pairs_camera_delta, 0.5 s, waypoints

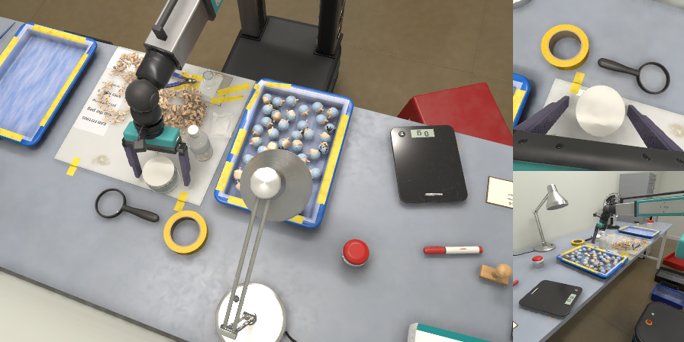R -253 14 1155, 0 67 74, -98 -16 15, 128. Camera 1078, -8 -39 -92

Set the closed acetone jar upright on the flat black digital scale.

position x=+0 y=+0 z=+0 grip=-79
